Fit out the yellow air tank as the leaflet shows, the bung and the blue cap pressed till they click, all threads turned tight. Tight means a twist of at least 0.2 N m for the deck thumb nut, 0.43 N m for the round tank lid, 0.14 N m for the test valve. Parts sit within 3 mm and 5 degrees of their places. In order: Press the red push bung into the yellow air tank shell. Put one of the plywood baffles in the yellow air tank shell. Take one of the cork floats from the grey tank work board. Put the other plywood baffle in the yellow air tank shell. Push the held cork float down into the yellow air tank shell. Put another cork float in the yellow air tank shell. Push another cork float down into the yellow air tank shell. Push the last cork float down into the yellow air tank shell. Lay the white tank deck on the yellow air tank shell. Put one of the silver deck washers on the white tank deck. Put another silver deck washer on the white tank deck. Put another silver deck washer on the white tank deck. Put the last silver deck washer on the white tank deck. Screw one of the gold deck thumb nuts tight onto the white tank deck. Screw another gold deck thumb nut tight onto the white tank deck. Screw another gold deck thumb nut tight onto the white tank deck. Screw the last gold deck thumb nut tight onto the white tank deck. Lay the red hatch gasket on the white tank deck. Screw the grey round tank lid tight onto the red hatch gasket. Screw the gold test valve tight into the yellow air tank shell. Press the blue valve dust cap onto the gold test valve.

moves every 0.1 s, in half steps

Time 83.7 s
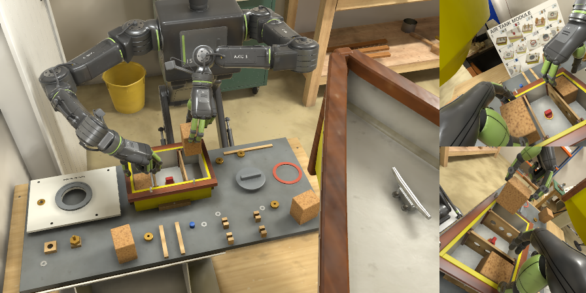C544 R444733464500600500597500525059t515510625i524583625m506583625r490541566l479539559e381692516 L481719493474596494477500597065t515493625i524413626m507413625r490457555l478458551e564672527

hold
hold
hold
L503502500
L504506502500500503500
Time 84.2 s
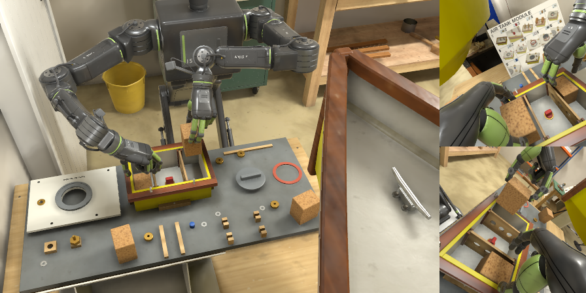C544 R444733464500600500597500525059t515510625i524583625m506583625r490541566l479539559e381692516 L481720493474596493477500597065t515493625i524413626m507413625r490457555l478458551e565672527

L504510502
L504510502500500503500
L504510502
L504508502500500503500
